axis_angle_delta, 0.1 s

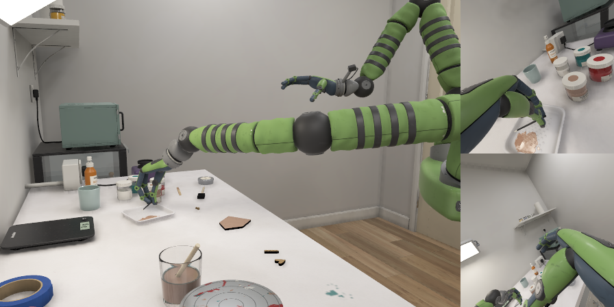R 586 -86 378, 52 80 -30, 84 -41 36, 118, tips 15 -28 141, 23 110 144, 6 110 144. L 954 295 46, 19 -6 -98, -96 -22 -17, 0, tips 15 -35 146, 23 -50 144, 6 -51 144. Camera 258 1266 400, 40 -90 -17, -92 -40 -1

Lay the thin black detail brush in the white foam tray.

right position: 0.0 0.0 0.0
left position: 0.0 0.1 -1.7; rotation: -0.22 -0.35 -0.91 0.9; thumb: 0.2 -1.0 -0.1; index: -0.1 0.6 -0.2; middle: 0.0 0.3 -0.2
